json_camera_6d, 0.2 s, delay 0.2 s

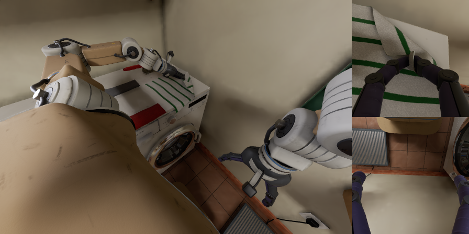R 195 180 346, 0 65 76, -61 -60 51, 126, tips 0 -74 146, 0 74 147. L 35 -224 669, 65 8 75, 70 30 -64, 0, tips 0 7 147, 0 -7 148. Camera 427, 0 -65 -76
{"right": {"position": [0.195, 0.180, 0.346], "rotation": [-0.790, 0.466, -0.398, -0.613, -0.601, 0.514], "gripper": 0.126, "thumb": [0.000, -0.074, 0.146], "index": [0.000, 0.074, 0.147]}, "left": {"position": [0.035, -0.224, 0.669], "rotation": [0.281, -0.949, -0.141, 0.705, 0.304, -0.641], "gripper": 0.000, "thumb": [0.000, 0.007, 0.147], "index": [0.000, -0.007, 0.148]}}

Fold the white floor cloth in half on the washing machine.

{"right": {"position": [0.195, 0.180, 0.346], "rotation": [-0.791, 0.466, -0.396, -0.612, -0.601, 0.514], "gripper": 0.126, "thumb": [0.000, -0.074, 0.146], "index": [0.000, 0.074, 0.147]}, "left": {"position": [-0.020, -0.266, 0.700], "rotation": [0.129, -0.992, 0.001, 0.678, 0.087, -0.730], "gripper": 0.000, "thumb": [0.000, -0.010, 0.139], "index": [0.000, 0.017, 0.135]}}
